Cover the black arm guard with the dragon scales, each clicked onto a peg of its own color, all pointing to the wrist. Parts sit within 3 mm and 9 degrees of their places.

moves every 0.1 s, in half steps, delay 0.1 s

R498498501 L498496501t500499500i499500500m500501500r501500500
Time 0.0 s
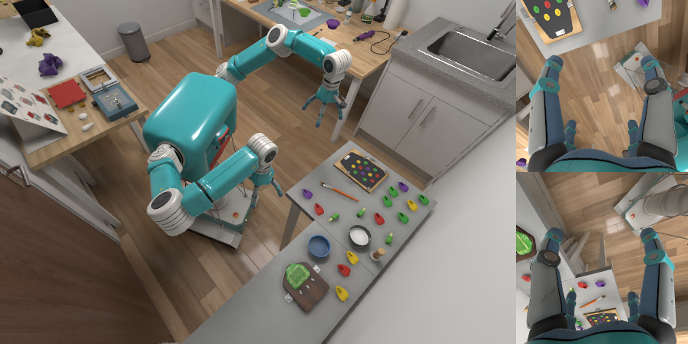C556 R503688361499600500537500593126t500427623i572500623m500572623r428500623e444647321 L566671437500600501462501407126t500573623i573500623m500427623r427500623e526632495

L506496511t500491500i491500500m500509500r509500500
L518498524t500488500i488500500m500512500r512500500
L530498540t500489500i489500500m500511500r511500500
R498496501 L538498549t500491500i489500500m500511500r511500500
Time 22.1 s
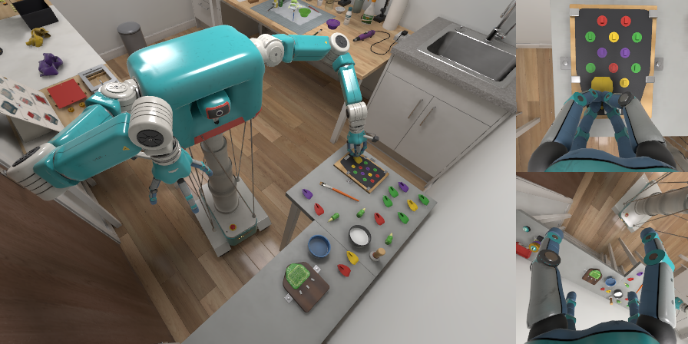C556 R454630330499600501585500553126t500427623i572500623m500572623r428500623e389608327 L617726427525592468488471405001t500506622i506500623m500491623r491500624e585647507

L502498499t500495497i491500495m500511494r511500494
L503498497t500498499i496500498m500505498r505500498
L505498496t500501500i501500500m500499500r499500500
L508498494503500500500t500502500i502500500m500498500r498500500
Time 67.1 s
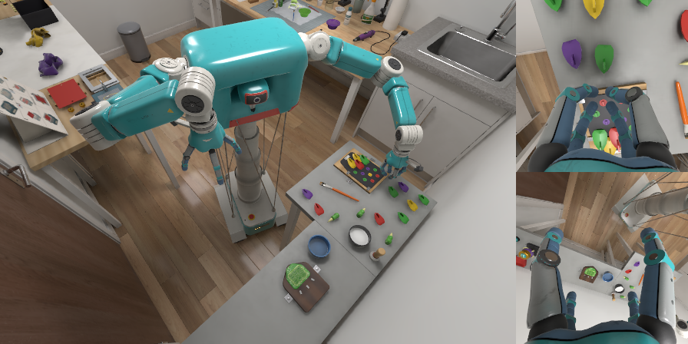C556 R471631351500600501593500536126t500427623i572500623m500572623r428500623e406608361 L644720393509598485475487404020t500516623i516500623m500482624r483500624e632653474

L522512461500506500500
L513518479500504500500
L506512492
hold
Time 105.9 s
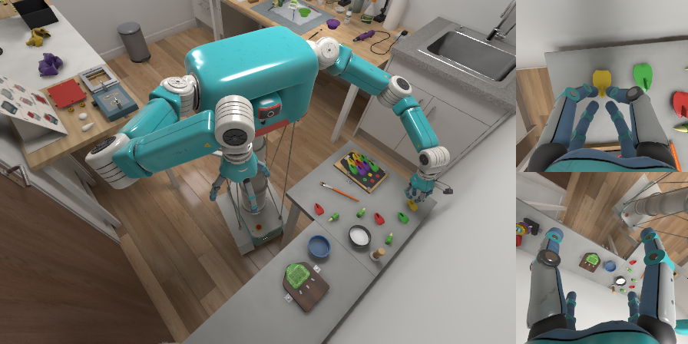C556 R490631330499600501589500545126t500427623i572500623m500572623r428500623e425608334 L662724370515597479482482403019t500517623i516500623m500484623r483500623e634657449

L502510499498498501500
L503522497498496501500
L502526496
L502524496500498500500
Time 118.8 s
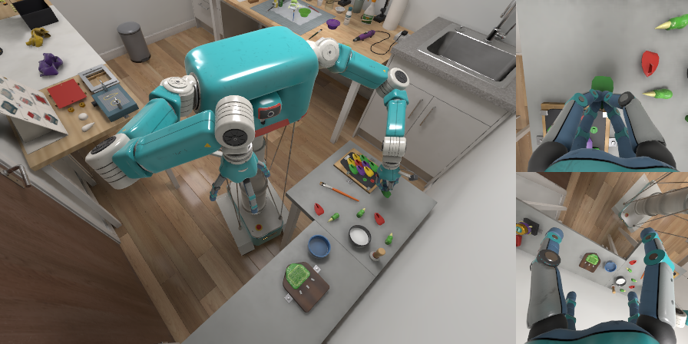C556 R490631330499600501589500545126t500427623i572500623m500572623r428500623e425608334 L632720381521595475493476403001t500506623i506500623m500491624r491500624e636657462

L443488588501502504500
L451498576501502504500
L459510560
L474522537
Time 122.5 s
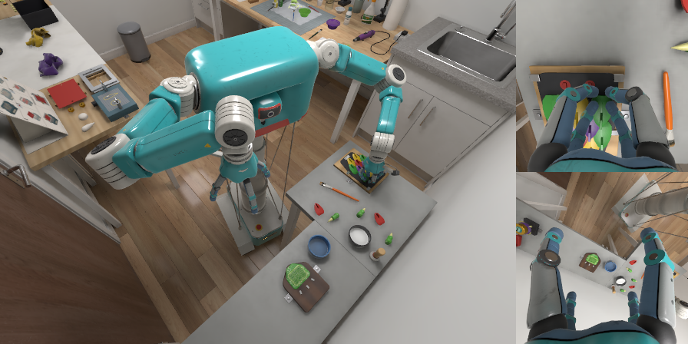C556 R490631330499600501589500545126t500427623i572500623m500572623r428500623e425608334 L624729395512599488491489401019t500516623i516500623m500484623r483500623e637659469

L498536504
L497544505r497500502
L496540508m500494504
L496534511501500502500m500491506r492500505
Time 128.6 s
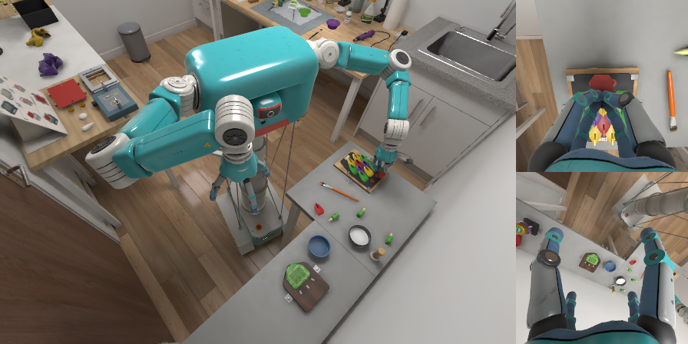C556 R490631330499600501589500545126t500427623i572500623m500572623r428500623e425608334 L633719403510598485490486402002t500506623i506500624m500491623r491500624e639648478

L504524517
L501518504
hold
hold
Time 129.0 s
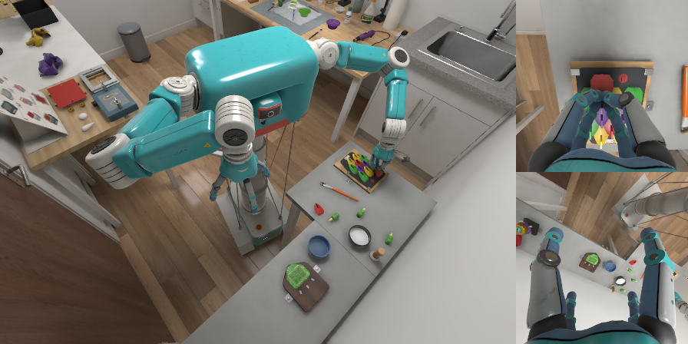C556 R490631330499600501589500545126t500427623i572500623m500572623r428500623e425608334 L634724406509598485491486401002t500506623i506500624m500491623r491500624e639648482

hold
L501504502
L501510502
L500512503
L500508503
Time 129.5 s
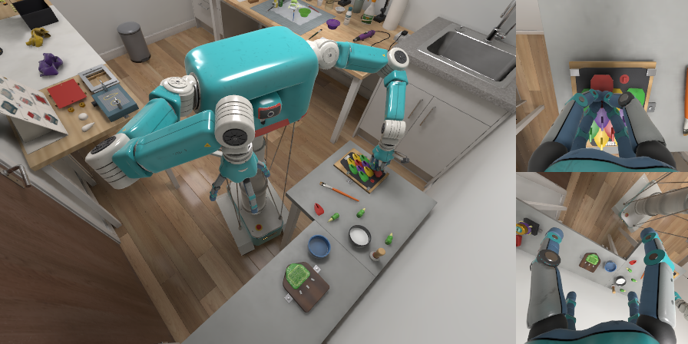C556 R490631330499600501589500545126t500427623i572500623m500572623r428500623e425608334 L634725407509599485491486401002t500506623i506500624m500491623r491500624e639649482

L498506501
L500504500
hold
L498498501
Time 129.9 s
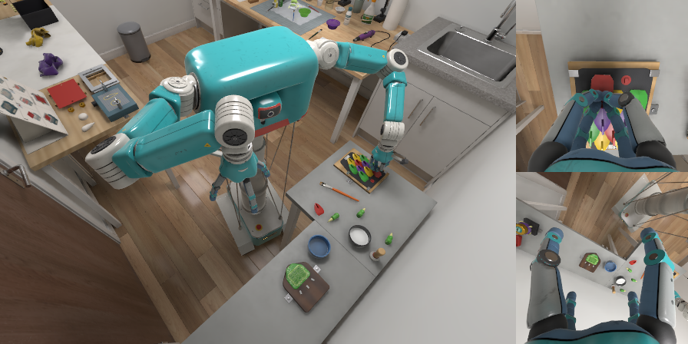C556 R490631330499600501589500545126t500427623i572500623m500572623r428500623e425608334 L634727407509599485491486401002t500506623i506500624m500491623r491500624e639650482

hold
hold
L500498500t500495497i490500495m500509496r511500495
L502498499t500498499i497500498m500503498r504500498
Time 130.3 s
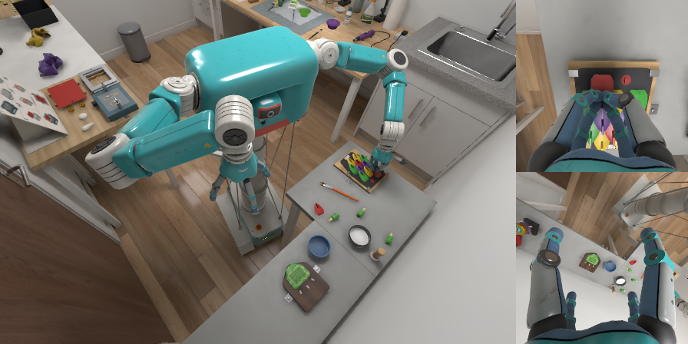C556 R490631330499600501589500545126t500427623i572500623m500572623r428500623e425608334 L634727407509599485491486401002t500506623i506500624m500491623r491500624e639650482

L505498496t500501500i501500500m500499500r499500500
L506498492t500502500i502500500m500498500r498500500
L511500488t500503500i503500500m500497500r497500500
L513502484502500496500t500504499i504500499m500496499r496500499
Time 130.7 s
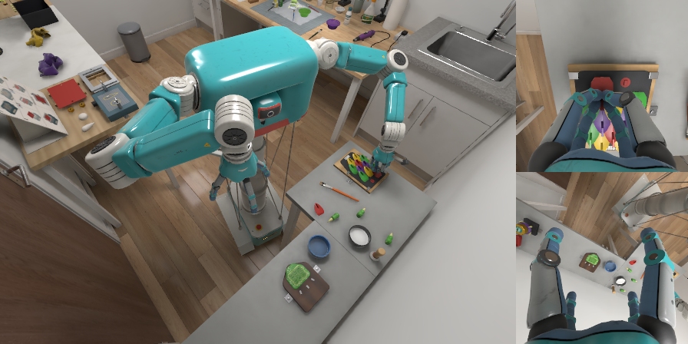C556 R490631330499600501589500545126t500427623i572500623m500572623r428500623e425608334 L635727405509599485491486401006t500508623i508500624m500489624r489500624e639650481

L516504479t500507500i508500499m500493499r493500499
L519504476501500494500m500496500r495500499
L514506486r497500500
L505510493
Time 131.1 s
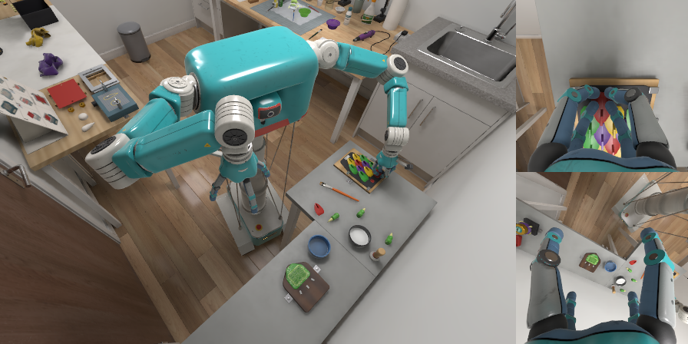C556 R490631330499600501589500545126t500427623i572500623m500572623r428500623e425608334 L639728401512598486491487401018t500515623i515500623m500484623r484500623e638653477

L500518500i501500500
L498528501
L498538504
L497546505
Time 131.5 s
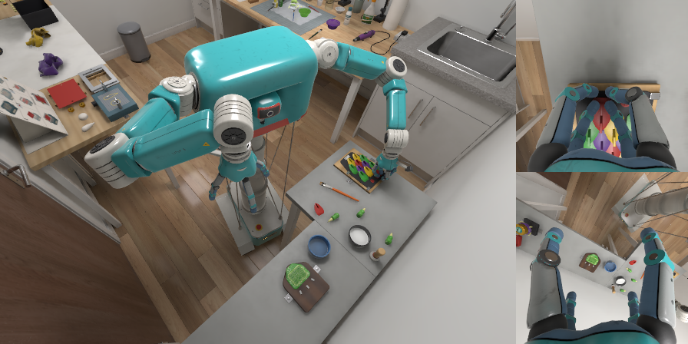C556 R489630331500600501589500545126t500427623i572500623m500572623r428500623e425608334 L639730400513598485491486401015t500516623i516500623m500487621r487500621e638654476

L496542508m500494503
Lm500491505r492500505
Lm500489506r491500506
Lm500488507r490500506
L495532512m500486508r488500507
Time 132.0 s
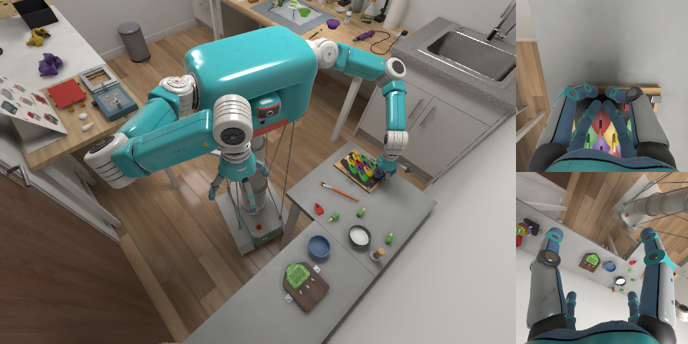C556 R489631331500600501589500545126t500427623i572500623m500572623r428500623e425608334 L640731399513598485491486401012t500516623i516500623m500491619r490500619e638656475

L495512512m500485508r487500507
L489488509m500483509r485500508
L469462500503502500500m500482508r484500507
L442446486501506502500m500483506r486500505
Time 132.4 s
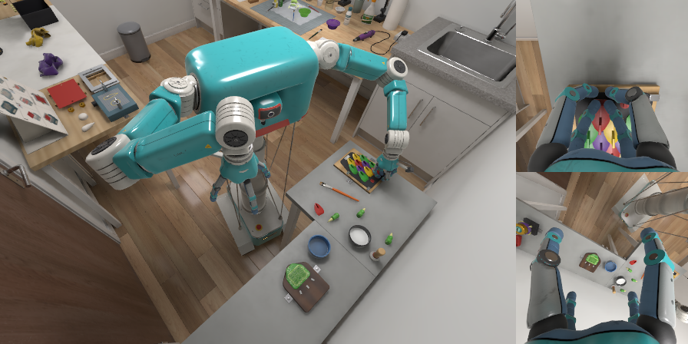C556 R490631330499600501589500545126t500427623i572500623m500572623r428500623e425608334 L639729399512598486491487401017t500516623i516500623m500485624r483500625e638655476

L422452471500508500500m500493501r500500499
L410470460500508500500m500506497r507500497
L406486458500508500500m500510496r508500496
L406492458500508500500m500509496r506500497
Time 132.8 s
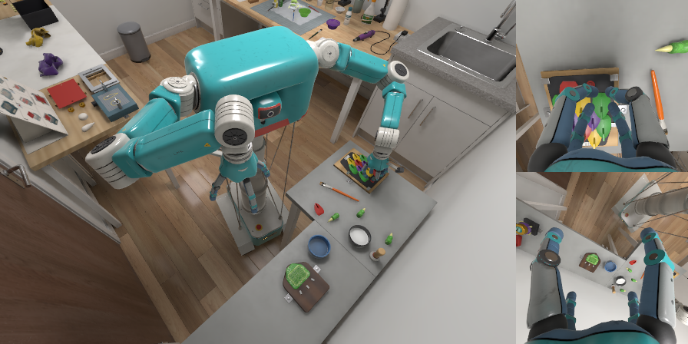C556 R490631330499600501589500545126t500427623i572500623m500572623r428500623e425608334 L622721393511598486485488402026t500516623i516500623m500476626r479500625e638655470

L404492460500508500500
L403494458500508500500
L403494458500510500500r501500500
L404494460501510502500m500501500
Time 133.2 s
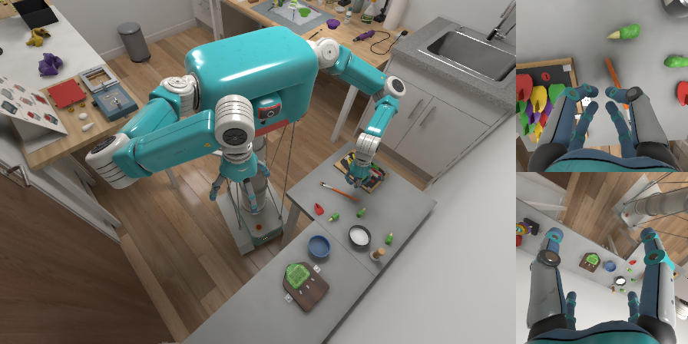C556 R490630330499600501589500545126t500427623i572500623m500572623r428500623e425608334 L601720384511598485479488403019t500516623i516500623m500483623r483500623e633662456

L406494461501508502500
L406496458500508500500
L406498458500508500500
L409498459500508500500
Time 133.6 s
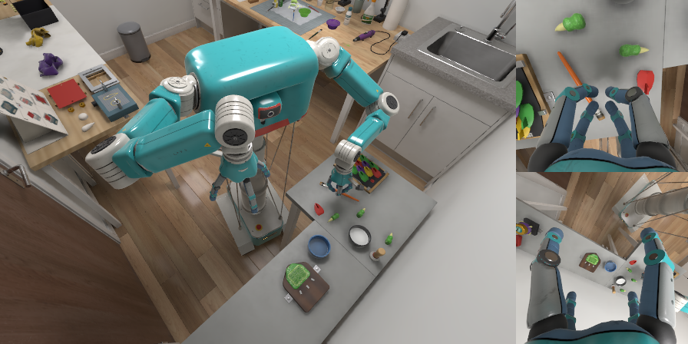C556 R490631330499600501589500545126t500427623i572500623m500572623r428500623e425608334 L581720375509598485473488404019t500516623i516500623m500484623r484500623e625668440

L421502464500506500500
L437506474500506500500
L459512482
L480518488
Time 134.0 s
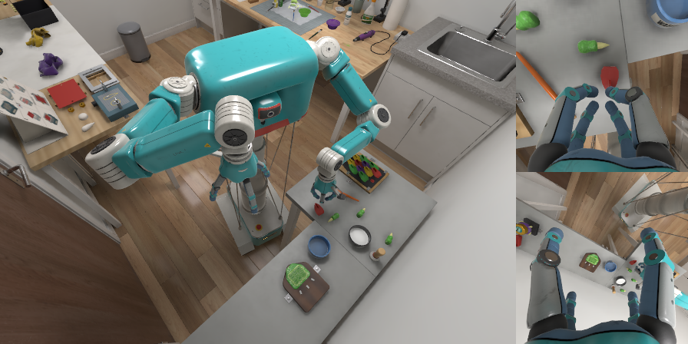C556 R490631330499600501589500545126t500427623i572500623m500572623r428500623e425608334 L565721368509598485469488406018t500516623i516500623m500484623r484500623e614671427

L493512495
L497504500
hold
hold
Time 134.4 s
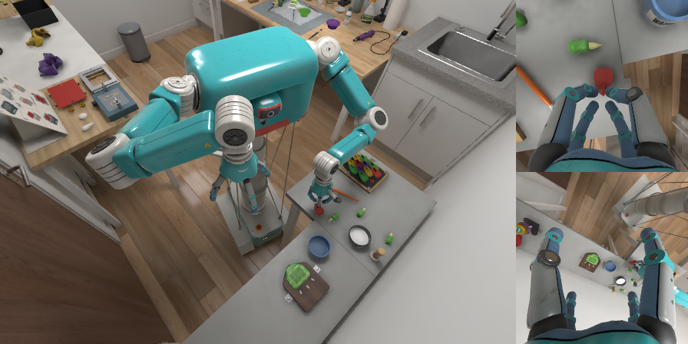C556 R490631330499600501589500545126t500427623i572500623m500572623r428500623e425608334 L564724366509598485469488406018t500516623i516500623m500484623r484500623e611672425

L500510497498502501500
L501522494
L501526494
L502522496
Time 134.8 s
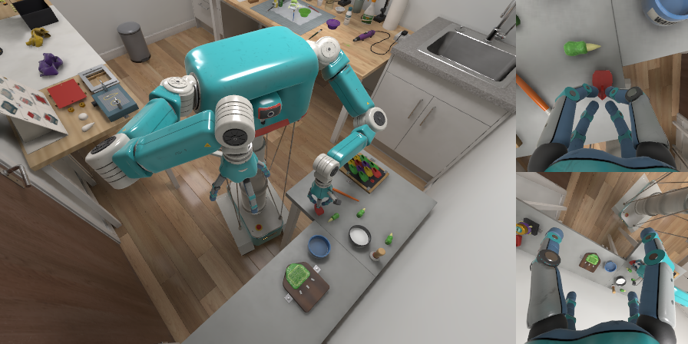C556 R490631330499600501589500545126t500427623i572500623m500572623r428500623e425608334 L564727365508598484468488406018t500516623i516500623m500484623r484500623e611673425

L503518497
L502514499
hold
hold
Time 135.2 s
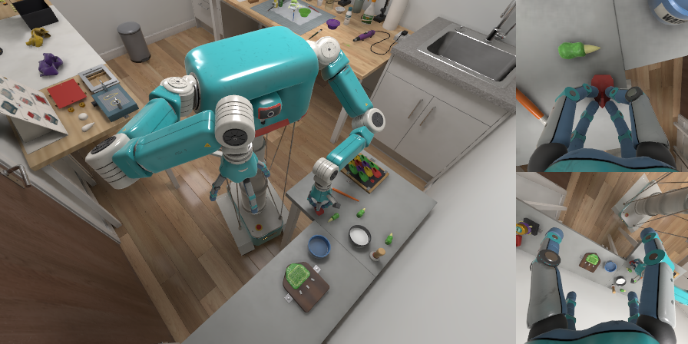C556 R490631330499600501589500545126t500427623i572500623m500572623r428500623e425608334 L564731365508598484468488406018t500516623i516500623m500484623r484500623e610675426

hold
Lt500495500i495500500m500505500r505500500
L498498501
Lt500495500m500505500r505500500
Lt500495500i495500500m500506500r505500500
Lt500495500i495500500m500505500r505500500
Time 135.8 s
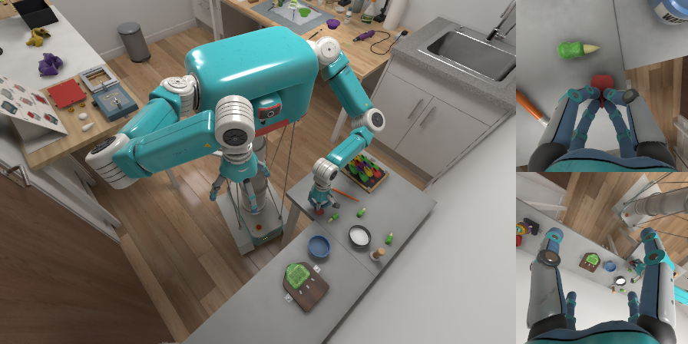C556 R490631330499600501589500545126t500427623i572500623m500572623r428500623e425608334 L564731365508598484468488406010t500511623i512500623m500488623r488500623e609675426

Lt500495500i495500500m500506500r502500500
Lt500495500i495500500m500501499r500500499
L500498500t500499500i494500500
Lt500497498i496500498m500506497r506500497
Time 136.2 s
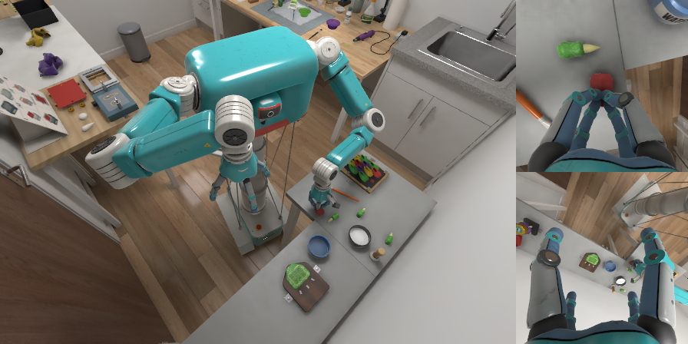C556 R490631330499600501589500545126t500427623i572500623m500572623r428500623e425608334 L564731365508598484468488406004t500507624i509500624m500490625r489500624e609675426

Lt500494496i492500495m500513494r511500495
Lt500493496i492500494
hold
hold
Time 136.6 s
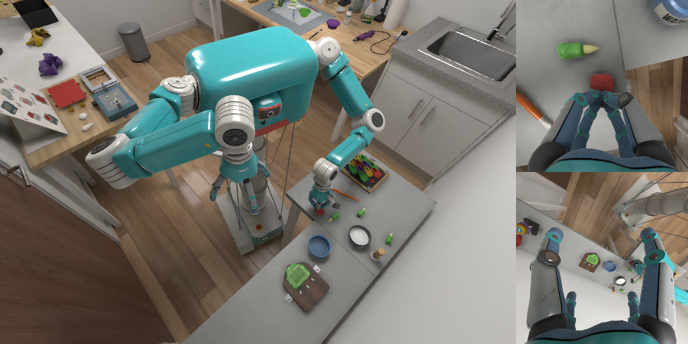C556 R490631330499600501589500545126t500427623i572500623m500572623r428500623e425608334 L564731365508598484468488406002t500506623i506500623m500491624r490500623e609675426

hold
L508474506
L521450513500498500500
L551448530501494502500
L578460547501492502500m500512494r510500495
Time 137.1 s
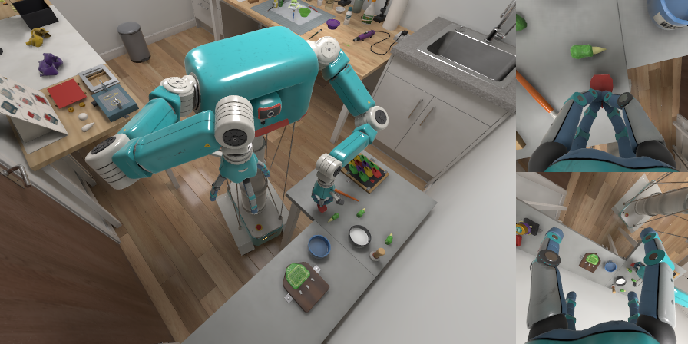C556 R490631330499600501589500545126t500427623i572500623m500572623r428500623e425608334 L567725366508598484469487406002t500506623i507500623m500491624r490500623e612673426

L593472556503492503500i491500495
L595482559503492503500t500493496
L597488558503490503500
L598488559501490502500m500513493r511500495
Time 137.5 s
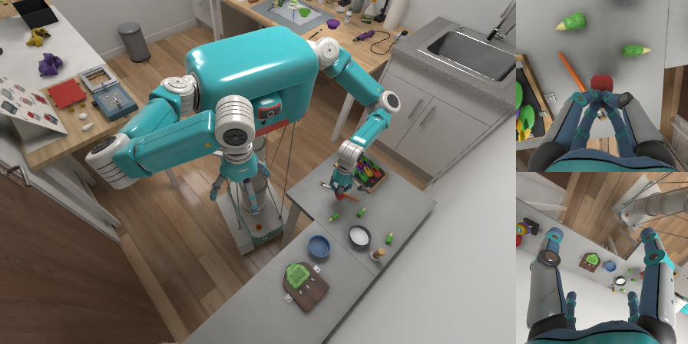C556 R490631330499600501589500545126t500427623i572500623m500572623r428500623e425608334 L587720378507599486475488404002t500506623i507500623m500491624r491500623e626667440

L598488559501490502500
L597488558501492502500
L598492556504492502500t500492496i490500494r511500494
L595496556504490502500m500514493
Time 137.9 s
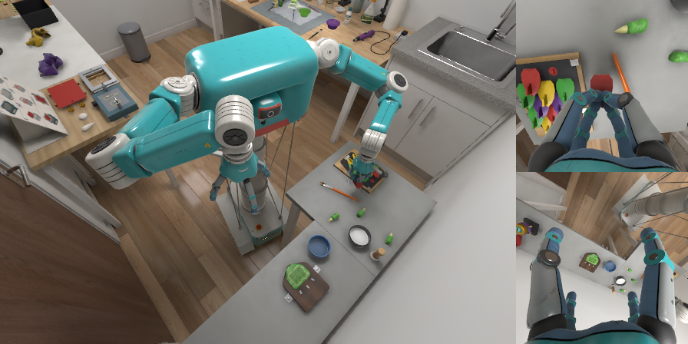C556 R490631330499600501589500545126t500427623i572500623m500572623r428500623e425608334 L609718390506599488482489402002t500506623i507500623m500491624r491500624e635659459

L585504549501492502500r512500494
L567514541501494502500t500492495i489500494m500514492
L540524527
L517528512500498500500m500515491r512500493
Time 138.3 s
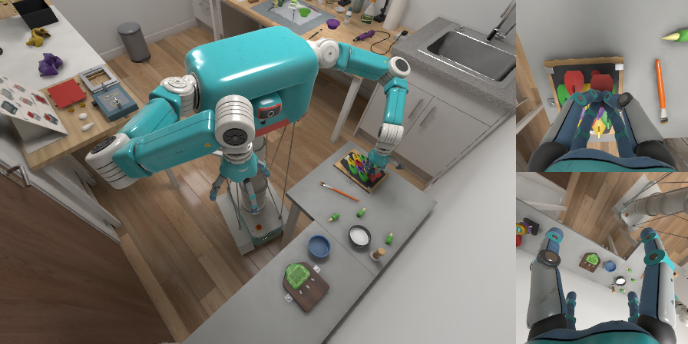C556 R490631330499600501589500545126t500427623i572500623m500572623r428500623e425608334 L625721399506599490487491401001t500506623i507500623m500491624r491500624e639652473

L505518503
hold
L498498501
hold
hold
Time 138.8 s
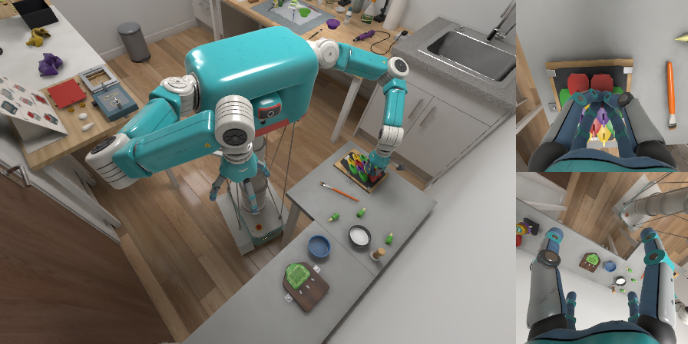C556 R490631330499600501589500545126t500427623i572500623m500572623r428500623e425608334 L627724400506599490488491401001t500506623i506500623m500491624r491500623e638653474

hold
L498504501497498497500
L498510501495496494500
L498510501495496494500
L498506501
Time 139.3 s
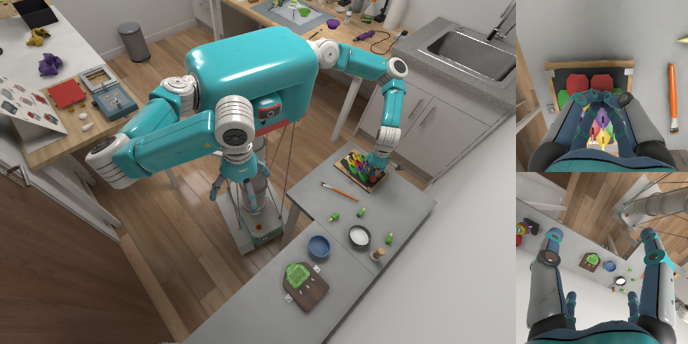C556 R490631330499600501589500545126t500427623i572500623m500572623r428500623e425608334 L627726400509599488489489401001t500506623i506500623m500491624r491500623e638654474

hold
hold
hold
L502498499t500496498i494500497m500508496r506500497
Lt500499500i499500500m500501500r501500500
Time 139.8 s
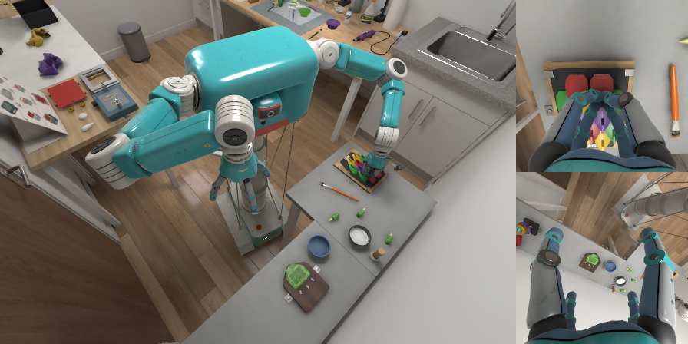C556 R490631330499600501589500545126t500427623i572500623m500572623r428500623e425608334 L626726400509599487489488401001t500506623i506500623m500491624r491500623e638655475

L505498496t500502500i502500500m500499500r499500500
L508498494t500503500i503500500m500498500r498500500
L510502490499500498500t500504499i504500499m500497499r497500499
L511504485497498497500t500508500i507500500m500492499r493500499
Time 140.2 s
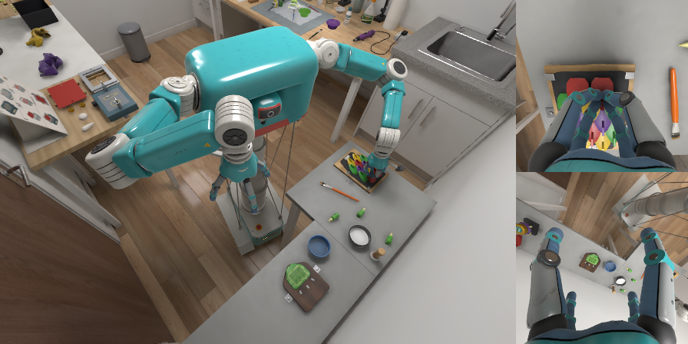C556 R490631330499600501589500545126t500427623i572500623m500572623r428500623e425608334 L628727399509599487489488401006t500509624i509500623m500489625r488500624e638655474

L515504480496498495500t500507500m500493499r493500499
L518504478496498495500m500496499r496500500
L514506486i503500500r499500500
L506510495
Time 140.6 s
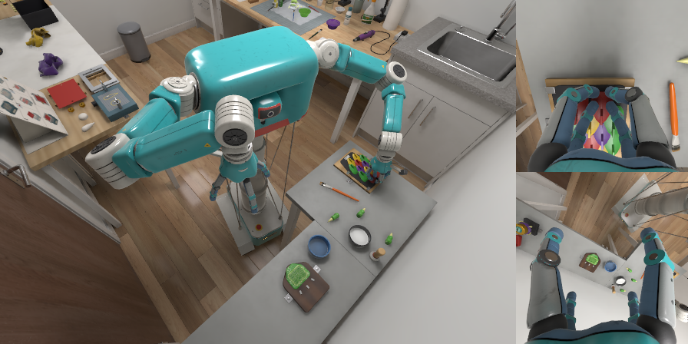C556 R490631330499600501589500545126t500427623i572500623m500572623r428500623e425608334 L631728394512598485491487401019t500516623i515500623m500483623r483500623e637657471

L500518500r501500500
L498526501
L500538503
L499544506r498500502
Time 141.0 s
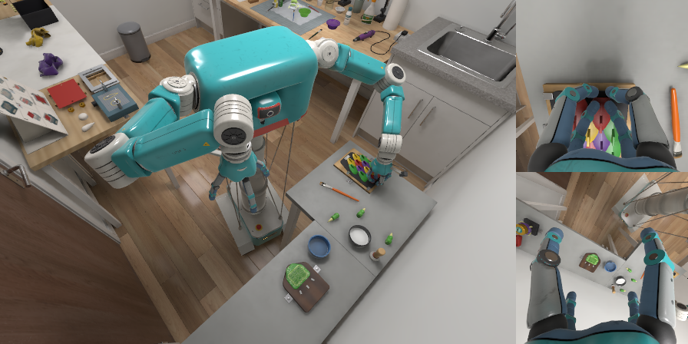C556 R489630331500600501589500545126t500427623i572500623m500572623r428500623e425608334 L632730393513598484490485402015t500516623i516500623m500487620r487500621e637658470

L496540508m500494505r495500504
Lm500491506r492500505
Lm500490507r491500506
Lm500488507r490500506
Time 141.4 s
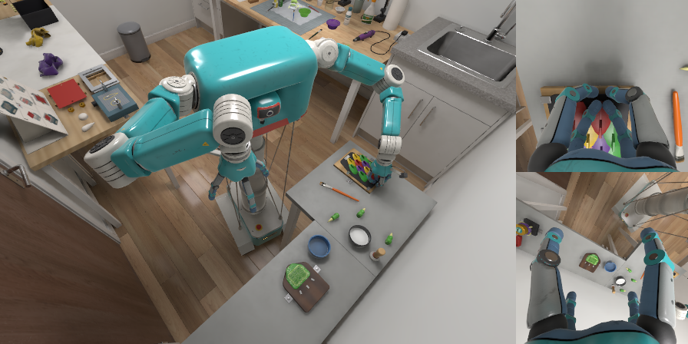C556 R489630331500600501589500545126t500427623i572500623m500572623r428500623e425608334 L632731393513598484490485402012t500516623i516500623m500490619r490500620e636659470

L496532511t500505500i505500500m500482508r484500506
L496514511t500513500i513500500m500470507r472500506
L496488511t500516499i517500500m500461505r463500504
L495454512t500513500m500457504r460500503
L490424513t500507500i508500500m500463500r466500500
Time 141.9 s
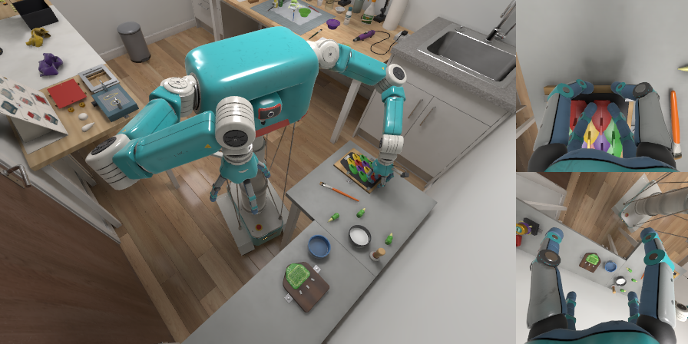C556 R490631330499600501589500545126t500427623i572500623m500572623r428500623e425608334 L632729393512598485490487401043t500529623i528500623m500472624r471500624e637658470

L489402512m500488499r493500499
L484404518m500510499r510500499
L474418532m500517500r516500500
L465430542m500515500
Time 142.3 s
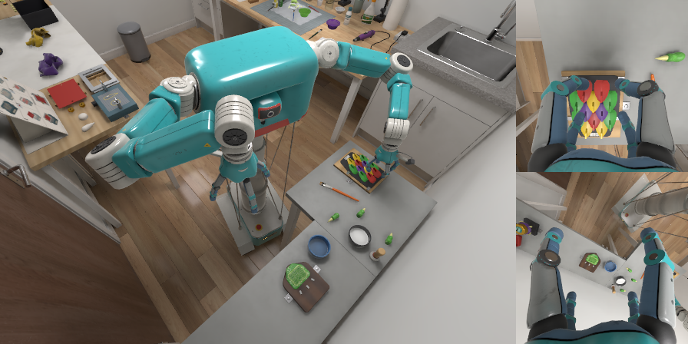C556 R490631330499600501589500545126t500427623i572500623m500572623r428500623e425608334 L629710396513598485491486401065t500533623i533500623m500455624r457500623e640649473

L462450545m500509499r507500500
L466468541
L481486524
Lm500501500
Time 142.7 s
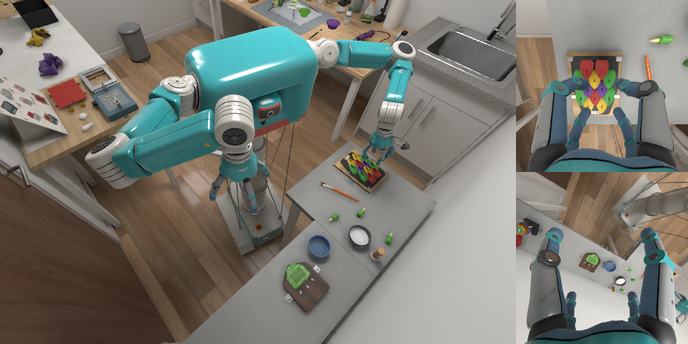C556 R490630330499600501589500545126t500427623i572500623m500572623r428500623e425608334 L622701405513598485490486401054t500533623i533500623m500466623r466500623e641641480

L498498501
hold
hold
hold
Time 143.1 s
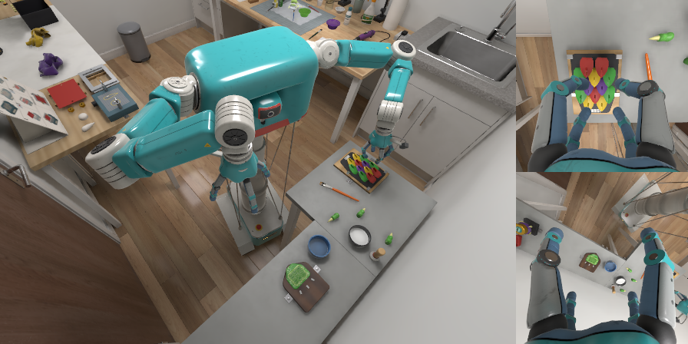C556 R490631330499600501589500545126t500427623i572500623m500572623r428500623e425608334 L622701405513598485491486401053t500533623i533500623m500467623r467500623e641640481

hold
hold
hold
hold
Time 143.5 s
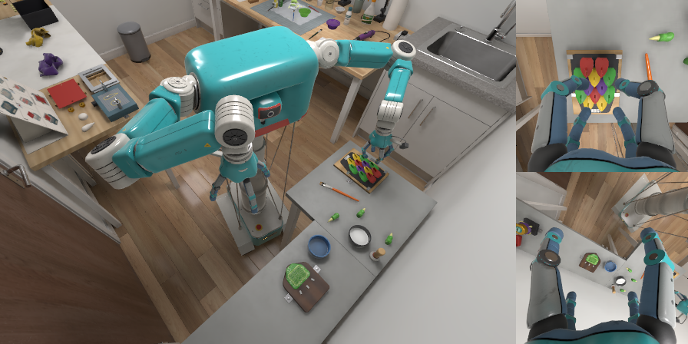C556 R490631330499600501589500545126t500427623i572500623m500572623r428500623e425608334 L622701405512598485491486401053t500533623i533500623m500467623r467500623e641640481

done
